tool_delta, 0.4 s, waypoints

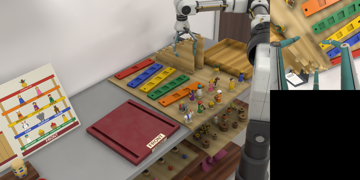R 190 875 1582, 0 100 0, -95 0 32, 110, tips 0 -68 199, 31 18 199, -65 46 199. Base. Camera 1028, -5 57 82, 100 9 0

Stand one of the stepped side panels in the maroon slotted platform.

R498499493500500500485t500520500i499500500m523472502 B500500500
